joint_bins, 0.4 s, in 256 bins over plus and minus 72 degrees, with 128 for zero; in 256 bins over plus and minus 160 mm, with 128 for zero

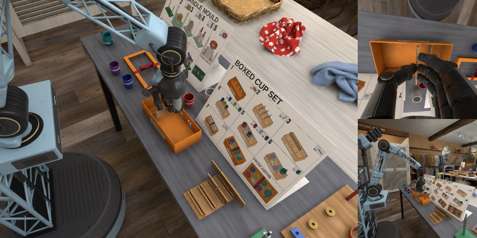R joints 2 15 -15 114 11 55 -126, 588 -109 119, -3 10 -99, -23 97 11, 0, tips 0 -11 175, 30 8 178, 0 8 178, -30 9 178. Torso joints 335. Base. Camera 415 -714 863, 20 57 -80, 94 -33 0

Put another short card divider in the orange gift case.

127 129 128 131 126 122 130 0 128 128 128 128 128 128 128 128 128 128 128 128 128 128 128 128
